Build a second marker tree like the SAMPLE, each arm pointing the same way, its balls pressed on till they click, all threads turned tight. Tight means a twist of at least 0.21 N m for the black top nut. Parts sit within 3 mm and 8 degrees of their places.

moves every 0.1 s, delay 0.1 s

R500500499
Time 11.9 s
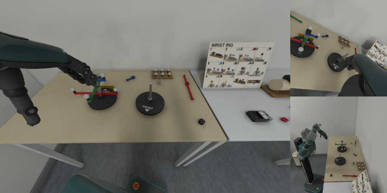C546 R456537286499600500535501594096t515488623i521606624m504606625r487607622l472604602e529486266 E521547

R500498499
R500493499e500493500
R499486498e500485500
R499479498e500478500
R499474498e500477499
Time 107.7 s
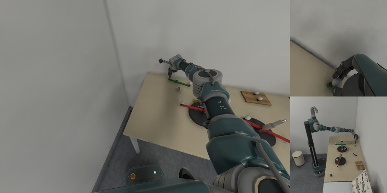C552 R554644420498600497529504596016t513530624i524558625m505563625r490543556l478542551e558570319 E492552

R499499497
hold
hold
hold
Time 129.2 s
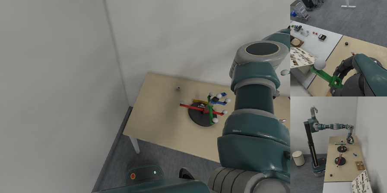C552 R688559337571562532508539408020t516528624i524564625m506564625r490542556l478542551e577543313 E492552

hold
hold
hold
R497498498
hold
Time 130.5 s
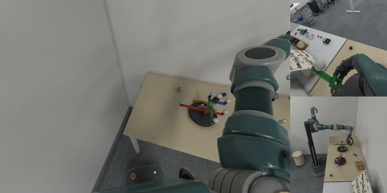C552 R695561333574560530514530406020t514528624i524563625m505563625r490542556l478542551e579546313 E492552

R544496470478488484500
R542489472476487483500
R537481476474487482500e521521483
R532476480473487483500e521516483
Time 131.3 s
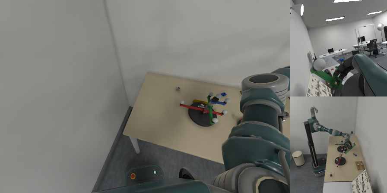C552 R724547318587543522543453423020t514528624i524563625m505563625r490542556l478542551e593562303 E492552

R505463511473487483500e516506485
R501462515473486482500e514505485
R496462521473485482500
R491462525474484482500
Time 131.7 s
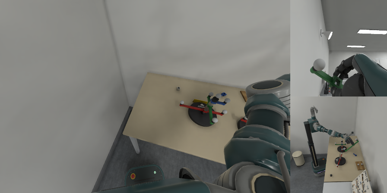C552 R727532324592531525539419456020t515528624i524563625m505563625r490542556l478542551e597564298 E492552

R485462529476483482500
R480461531478482482500
R473458532481479482500e513495486
R468455530484476483500e516492482
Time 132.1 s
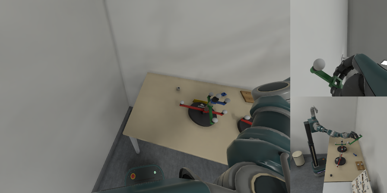C552 R722516337591520537523403494020t515528624i524563625m505563625r490542556l478542551e600563295 E492552

R464455523488474486500
R463457515491473489500
R463462507495473493500
R465468501497474497500
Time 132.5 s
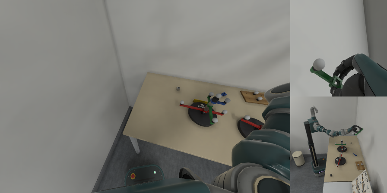C552 R709500349576513564504401516020t515528624i524563625m505563625r490542556l478542551e605558290 E492552

R467476496498476501500
R469481494498477503500
R469485494498478505500
R469488495497478506500
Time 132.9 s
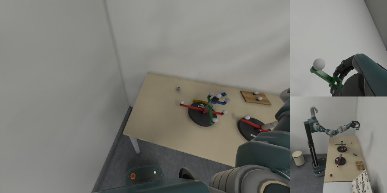C552 R697492350552518584499402521020t515528624i524563625m505563625r490542556l478542551e608553286 E492552

R465492497495479506500
R462495499492479505500
R455500504489478504500
R450505509486478502500
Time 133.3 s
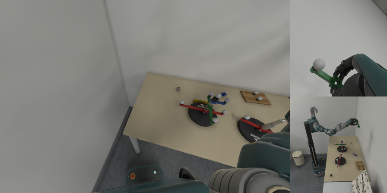C552 R682490351524529593499405530020t515528624i524563625m505563625r490542556l478542551e610549283 E492552

R443513514481478497500
R440520518478478493500
R440529521477479489500
R442536523477480487500
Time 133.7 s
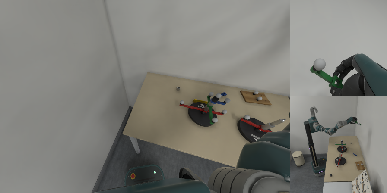C552 R660498358499553585483416552020t515528624i524563625m505563625r490542556l478542551e609545284 E492552

R446544522477480484500e489498514
R449550520478480483500e489501516
R453554517480480483500e489507516
R457556514481480484500
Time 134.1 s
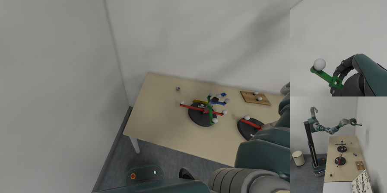C552 R639517366494577563451443566020t515528624i524563625m505563625r490542556l478542551e606546289 E492552

R460558509481479485500
R462561506481478486500
R464563501482477487500
R466563497482476489500e498514502
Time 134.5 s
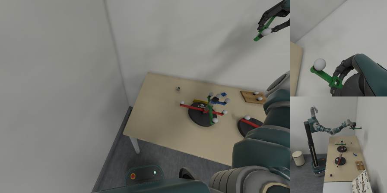C552 R624542370497592539424473559020t515528624i524563625m505563625r490542556l478542551e602552294 E492552

R468565492482475491500e503514494
R471566487482475492500e506511492
R475560484484476495500e504508495
R479550484486479497500e501505498
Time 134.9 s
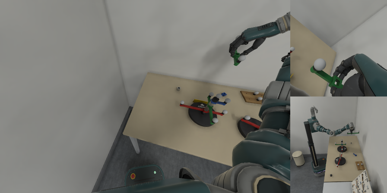C552 R612569366500599514405496532020t515528624i524563625m505563625r490542556l478542551e603559293 E492552

R485536486490485499500e500504498
R489524488493490500500e501501498
R494511492
hold
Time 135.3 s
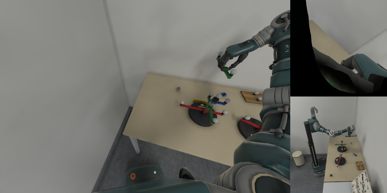C552 R607583361501600500401501513020t515528624i524563625m505563625r490542556l478542551e604560291 E492552

R499499498500500500500
hold
hold
hold
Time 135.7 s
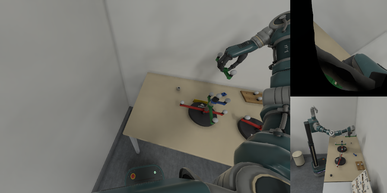C552 R607583361500600499401500513020t515528624i524563625m505563625r490542556l478542551e604560291 E492552

Re502492498
R498498498e504487495
Re504486495
Re502489497
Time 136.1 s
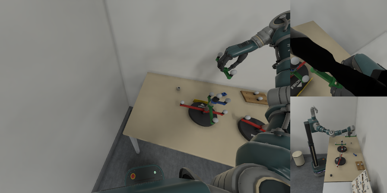C552 R607583361500600499401500513020t515528624i524563625m505563625r490542556l478542551e605558290 E492552

Re502488499
R499498498
R499498498501500500500
R499499498e500488499
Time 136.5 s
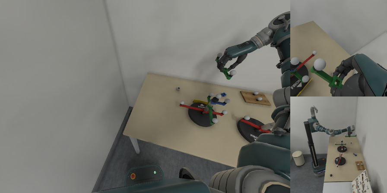C552 R607583361500600499401500513020t515528624i524563625m505563625r490542556l478542551e607554288 E492552

Re500486499
R499498498e501476497
Re501477498
Re499484500
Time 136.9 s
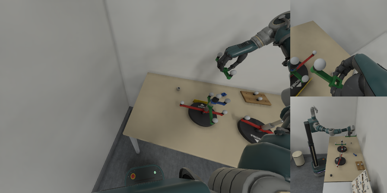C552 R607583361500600500401500513020t515528624i524563625m505563625r490542556l478542551e608549286 E492552

R499499498500500499500e498488503
Re497488502
R498498498e497488502
Re497488503
